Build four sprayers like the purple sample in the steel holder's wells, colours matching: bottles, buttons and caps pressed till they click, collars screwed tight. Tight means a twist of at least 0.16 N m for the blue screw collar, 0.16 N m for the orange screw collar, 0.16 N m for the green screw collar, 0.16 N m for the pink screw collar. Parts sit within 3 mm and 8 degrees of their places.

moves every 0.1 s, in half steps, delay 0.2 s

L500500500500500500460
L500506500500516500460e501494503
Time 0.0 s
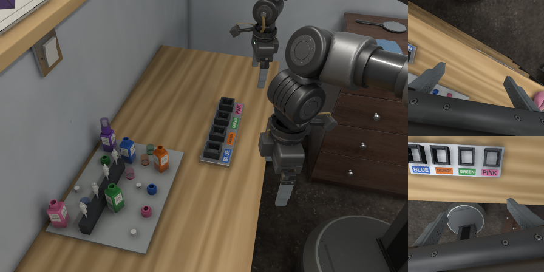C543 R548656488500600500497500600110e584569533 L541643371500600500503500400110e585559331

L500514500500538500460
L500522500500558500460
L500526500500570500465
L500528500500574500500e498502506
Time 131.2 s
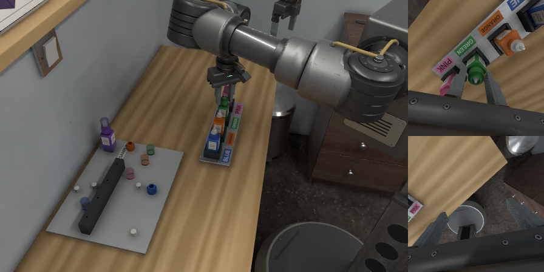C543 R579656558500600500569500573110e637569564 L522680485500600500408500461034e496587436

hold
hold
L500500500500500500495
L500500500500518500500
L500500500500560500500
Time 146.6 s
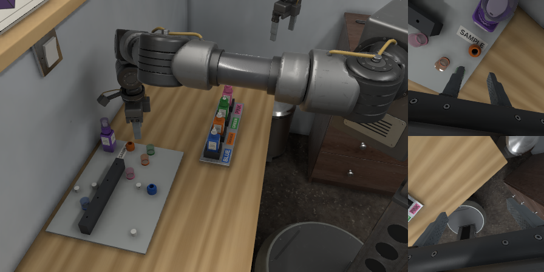C543 R579656558500600500569500573110e637569564 L453687454501600500483500599044e483594406

L486516492499470502500
L493508497502484501500
L498504499
L498500499500498500500
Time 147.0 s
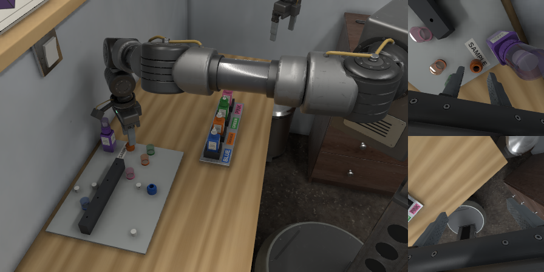C543 R579656558500600500569500573110e637569564 L448691452500600500451500587044e483599408

L500500500
hold
L502504501
L500520500
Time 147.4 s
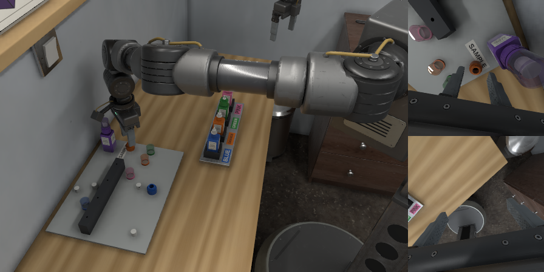C543 R579656558500600500569500573110e637569564 L447692451500600500448500586044e483599408

L500540500
L500546500
L502538501
L500520500
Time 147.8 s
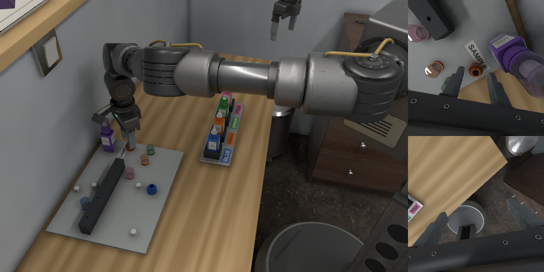C543 R579656558500600500569500573110e637569564 L447697451500600500449500586044e484603410

hold
L500500500
hold
hold
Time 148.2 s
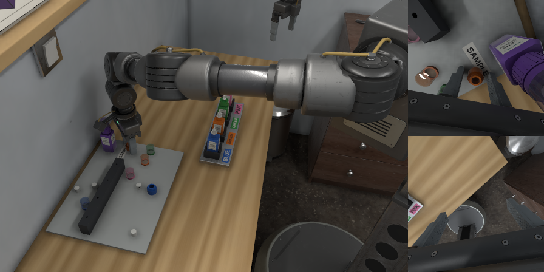C543 R579656558500600500569500573110e637569564 L447701451500600500449500586044e485605411

L500500500500500500472
hold
hold
hold
hold
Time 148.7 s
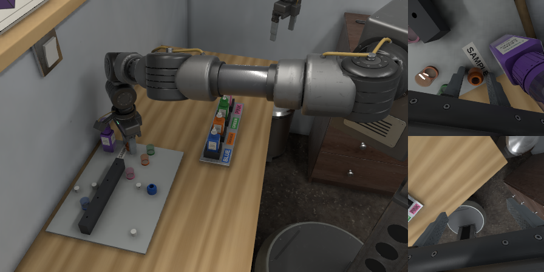C543 R579656558500600500569500573110e637569564 L447701452500600500449500586034e485605411

hold
L502488501500498500500
L504468500500494500500
L520448504500480500500
L545436507500464500500e484460459
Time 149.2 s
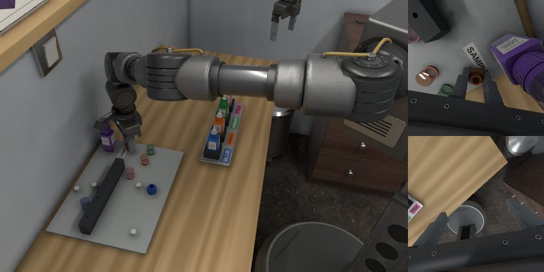C543 R579656558500600500569500573110e637569564 L448699452500600500448500585026e484604409

L573432517500450500500e485446462
L598436520500440500500e489444470
Re500500500 L614444522501436498500e495440485
L620452523499436497500e500446500
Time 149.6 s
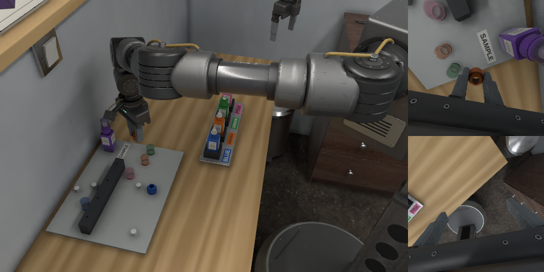C543 R579656558500600500569500573110e637569564 L455689453499600500431499572026e482597403

L622458523499434497500e506448517
L622460523499434497500e506456522
L622460523501434498500e513452533
L622462523501436498500e516456541
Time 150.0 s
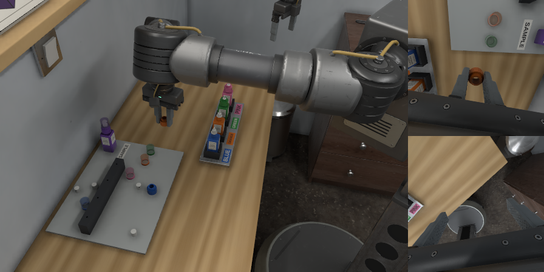C543 R579656558500600500569500573110e637569564 L481677458499600500405499530026e482584403

L613466520499440497500e521456549
L602470520499446497500e519468549
L586480517499456497500e518482546
L568490514499466497500e515494538
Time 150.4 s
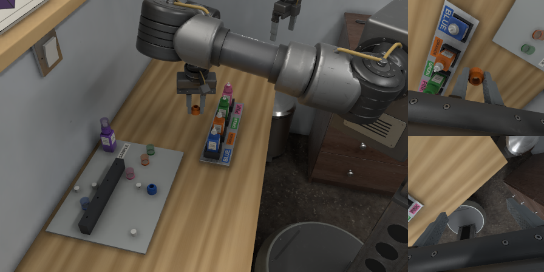C543 R579656558500600500569500573110e637569564 L501671462499600501400499492026e484577409

L548498509501474498500
L530506506500482500500
L516508502500490500500
hold
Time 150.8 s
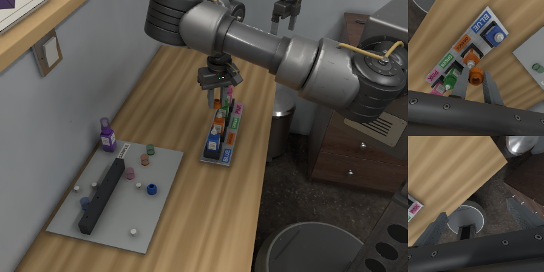C543 R579656558500600500569500573110e637569564 L516668465500600500406500467026e488575417

L502502501
hold
hold
L501518498
L501536498
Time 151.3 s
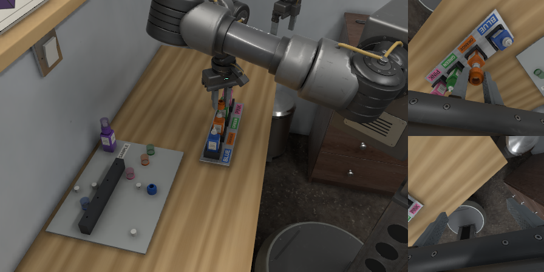C543 R579656558500600500569500573110e637569564 L518669466500600500407500463026e488576419

L501542498
L499536502
L500528500
L500522500
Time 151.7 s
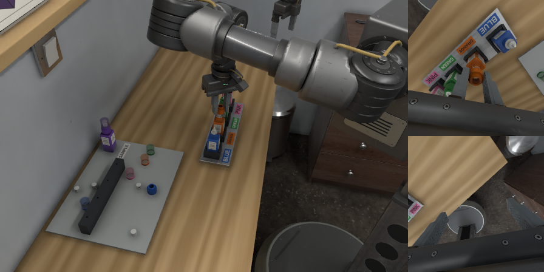C543 R579656558500600500569500573110e637569564 L518676465500600500407500463026e488581420

L501514498
hold
hold
L500504500500546500500
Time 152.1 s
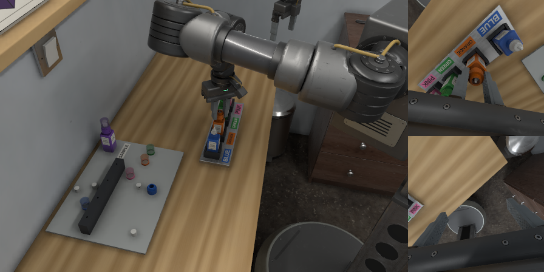C543 R579656558500600500569500573110e637569564 L518679465500600500407500463026e488583420

L500504500500592500500e504488506
L500504500501618498500
L500504500501620498500
L500504500500620500500e506486507
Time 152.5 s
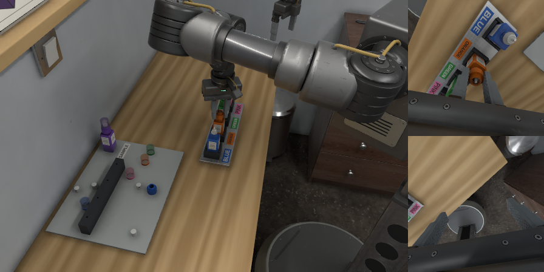C543 R579656558500600500569500573110e637569564 L518679465499600500400499491026e488582421

L502504501500622500500
L502504501498624499500
L502504501498622499500e505488509
L502504501498622499500
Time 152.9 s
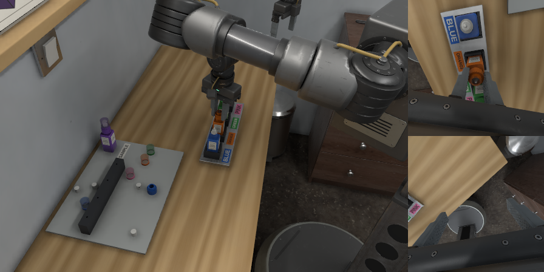C543 R579656558500600500569500573110e637569564 L517679466499600501433499574026e489579422

L502504501500620500500e507482509
L502504501500622500500
L503504499498622499500
L503504499498624499500
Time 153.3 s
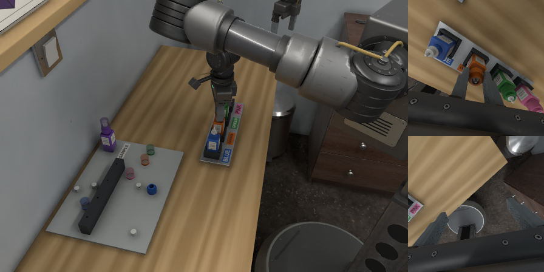C543 R579656558500600500569500573110e637569564 L517679466500600501500499600026e490576423

L503504499500622500500e512482513
L503504499500622500500e506494507
L503504499499622502500e499508502
L503504499499622502500
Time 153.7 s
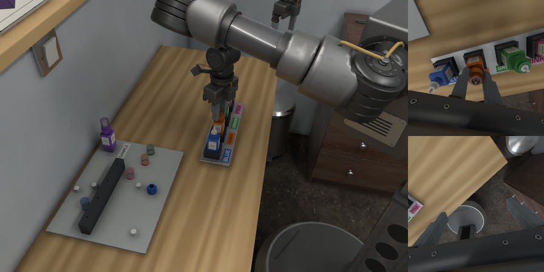C543 R579656558500600500569500573110e637569564 L517679466500600501574500567026e491573424

L503504499500622500500
L503504499500622500500e501502503
L503504499500622500500
L501504498500622500500
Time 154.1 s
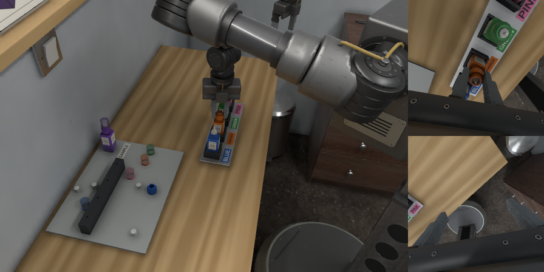C543 R579656558500600500569500573110e637569564 L518680466500600500600500490026e491573425

L501504498500622500500e500502500
L501504498500622500500e498510499
L501504498500622500500
L501504498500622500500
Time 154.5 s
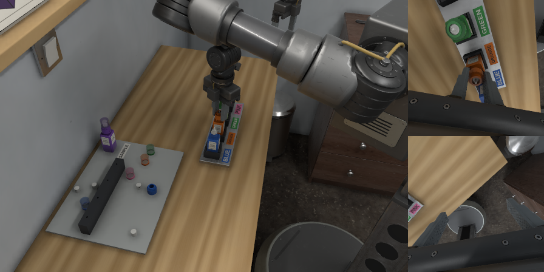C543 R579656558500600500569500573110e637569564 L518680466500600500560500420026e492572425

L501504498502616501500
L501504498502576501500
L500504500500532500500
hold
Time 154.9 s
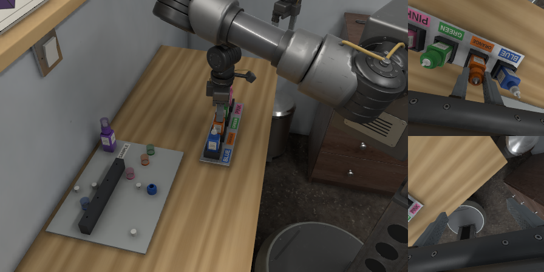C543 R579656558500600500569500573110e637569564 L518680466500600500475500403026e492571425

hold
L500500500
hold
hold
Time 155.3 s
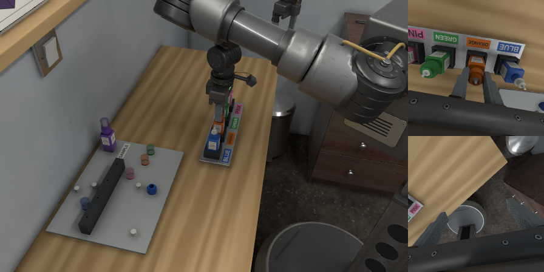C543 R579656558500600500569500573110e637569564 L518680466500600500469500405026e492571426

hold
L500500500500500500510
L500500500500500500508
hold
hold
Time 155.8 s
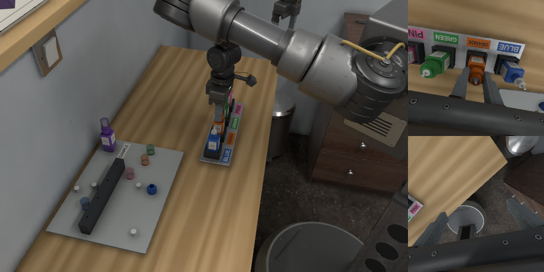C543 R579656558500600500569500573110e637569564 L518680466500600500469500405036e492571426

L500500500500498500500
L500500500500464500500
L502502501502418501500
L500502500502388501500
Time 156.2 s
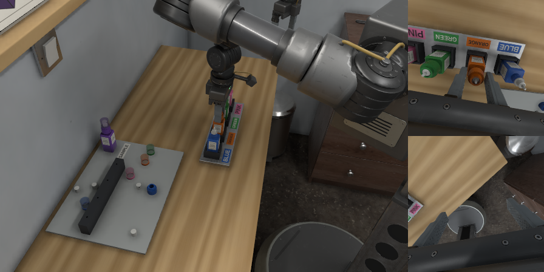C543 R579656558500600500569500573110e637569564 L518680466500600500471500404034e492571426

L500502500500382500500
L498500499500380500500e494510493
L500500500500380500500
L500498500500378500500
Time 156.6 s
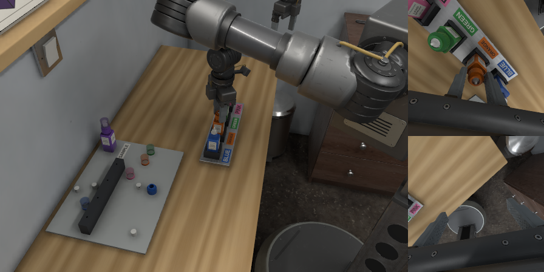C543 R579656558500600500569500573110e637569564 L518680466500600500553500415034e491575424

L500500500500380500500
L498500499500380500500
L500500500500380500500e494512493
L500500500500380500500
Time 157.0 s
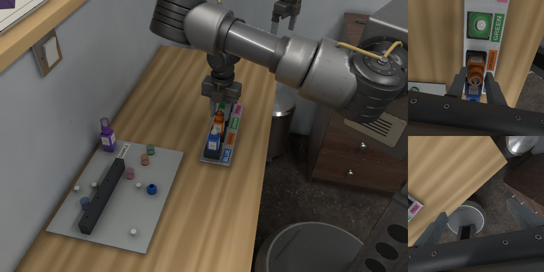C543 R579656558500600500569500573110e637569564 L518680466500600500596500472034e490578423

L500500500500380500500
L500500500500380500500
L498500499500380500500e496512494
L499500497500380500500
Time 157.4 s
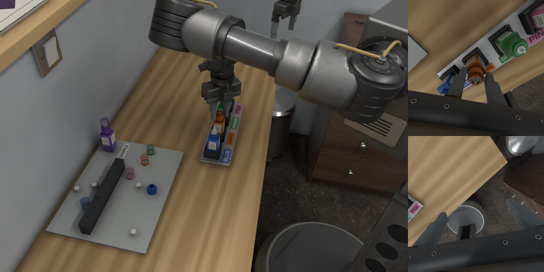C543 R579656558500600500569500573110e637569564 L518680466500600500579500561034e488582421

L501498498500380500500
L501498498500380500500
L500500500500380500500e499514497
L500500500500380500500
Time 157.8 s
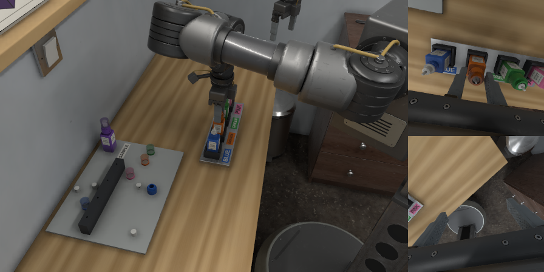C543 R579656558500600500569500573110e637569564 L518680466500600500508500600034e487585420

L500500500500380500500e501492503
L501500498500380500500e501486503
L501500498500380500500
L503500499500378500500
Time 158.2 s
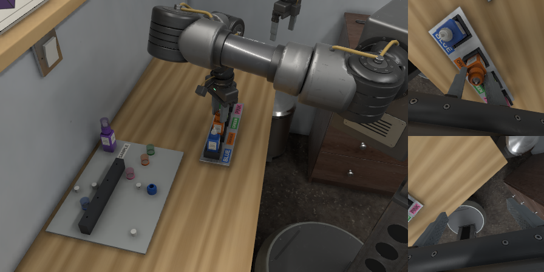C543 R579655558500600500569500573110e637569564 L517680466500600500440500580034e487586419

L500498500500378500500e500504500
L500500500500380500500e502486505
L503500499500384500500
L503498499500418500500
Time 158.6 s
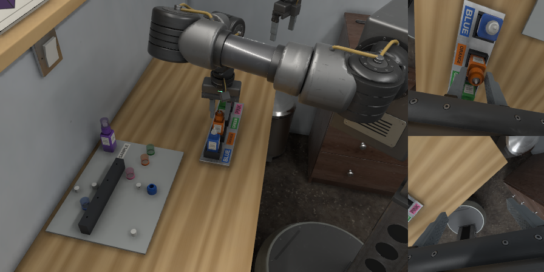C543 R579656558500600500569500573110e637569564 L518680465500600500400500508034e487586420

L503500499501462498500
hold
hold
L500500500500500500500
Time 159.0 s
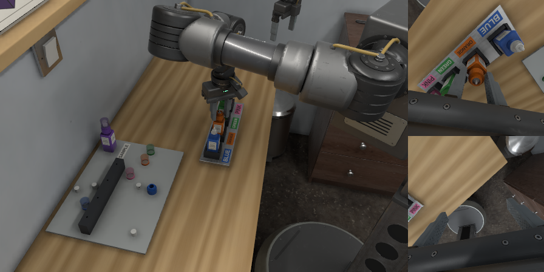C543 R579656558500600500569500573110e637569564 L518680465500600500407500462034e487586420

hold
hold
L500500500500500500488
hold
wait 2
